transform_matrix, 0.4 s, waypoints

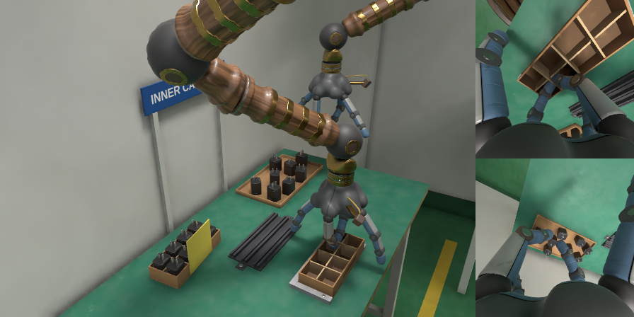R 656 -290 193, 0 0 -100, 0 100 0, 15, tips 0 -17 178, 146 0 157, 0 17 179, -146 0 157. L 370 -11 38, 0 -1 -100, -30 95 -1, 0, tips 0 7 178, 115 0 177, 0 -9 178, -116 0 177. Camera -131 642 682, 73 -52 -45, -60 -80 -4
right matrix: -1.000 0.000 -0.002 0.656 0.000 1.000 0.001 -0.290 0.002 0.001 -1.000 0.193; gripper: 0.015; thumb: 0.000 -0.017 0.178; index: 0.146 0.000 0.157; middle: 0.000 0.017 0.179; ring: -0.146 0.000 0.157
left matrix: -0.955 -0.297 0.000 0.370 -0.297 0.955 -0.009 -0.011 0.003 -0.009 -1.000 0.038; gripper: 0.000; thumb: 0.000 0.007 0.178; index: 0.115 0.000 0.177; middle: 0.000 -0.009 0.178; ring: -0.116 0.000 0.177

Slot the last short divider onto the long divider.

right matrix: -0.979 0.205 -0.002 0.678 0.205 0.979 0.004 -0.276 0.003 0.003 -1.000 0.193; gripper: 0.023; thumb: 0.000 -0.021 0.178; middle: 0.000 0.021 0.179
left matrix: -0.954 -0.298 0.000 0.370 -0.298 0.954 -0.010 -0.012 0.003 -0.009 -1.000 0.035; thumb: 0.000 0.008 0.178; middle: 0.000 -0.010 0.178
